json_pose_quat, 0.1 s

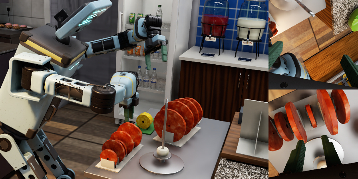R 448 -26 201, 3 8 -100, 39 92 9, 32. L 565 -40 489, 18 -55 -82, 60 -60 53, 110. Base. Camera 641 -1656 869, -10 95 -30, 99 12 5
{"right": {"position": [0.448, -0.026, 0.201], "rotation": [0.007, 0.197, 0.979, 0.043], "gripper": 0.032}, "left": {"position": [0.565, -0.040, 0.489], "rotation": [0.300, 0.894, 0.333, -0.013], "gripper": 0.110}, "base": [0.000, 0.000, 0.000]}

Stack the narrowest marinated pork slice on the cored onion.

{"right": {"position": [0.436, -0.014, 0.172], "rotation": [0.001, 0.150, 0.989, 0.004]}, "left": {"position": [0.565, -0.041, 0.489], "rotation": [0.301, 0.893, 0.334, -0.011]}}
